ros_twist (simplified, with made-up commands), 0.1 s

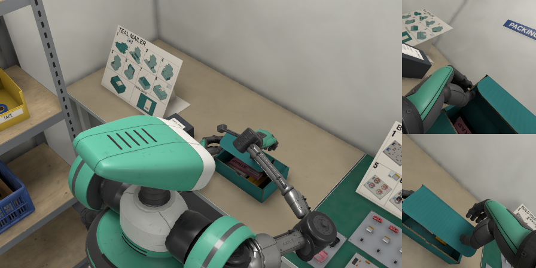R 543 4 189, 17 1 -99, 98 7 17, 45, tips 15 17 124, 21 76 126, 4 77 125, -12 77 121, -27 79 110. L 557 159 127, 90 -43 -6, -43 -86 -26, 0, tips 17 -40 124, 21 -58 128, 3 -53 125, -12 -56 120, -28 -49 110. Base. Camera -379 -485 1269, 56 45 -70, 63 -77 0

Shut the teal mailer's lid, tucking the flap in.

right_twist: {linear: {x: 0.000, y: 0.000, z: 0.000}, angular: {x: 0.00, y: 0.00, z: 0.00}}
right_gripper: {position: 0.045}
right_thumb: {thumb_x: 0.000, thumb_y: 0.000, thumb_z: 0.000}
right_index: {index_x: 0.000, index_y: 0.000, index_z: 0.000}
right_middle: {middle_x: 0.000, middle_y: 0.000, middle_z: 0.000}
right_ring: {ring_x: 0.000, ring_y: 0.000, ring_z: 0.000}
right_little: {little_x: 0.000, little_y: 0.000, little_z: 0.000}
left_twist: {linear: {x: 0.000, y: 0.000, z: 0.000}, angular: {x: 0.00, y: 0.00, z: 0.00}}
left_gripper: {position: 0.000}
left_thumb: {thumb_x: 0.000, thumb_y: 0.000, thumb_z: 0.000}
left_index: {index_x: 0.000, index_y: 0.000, index_z: 0.000}
left_middle: {middle_x: -0.001, middle_y: -0.010, middle_z: 0.001}
left_ring: {ring_x: 0.007, ring_y: -0.017, ring_z: -0.001}
left_little: {little_x: 0.000, little_y: -0.010, little_z: 0.000}
cmd_vel: {linear: {x: 0.000, y: 0.000}, angular: {z: 0.00}}
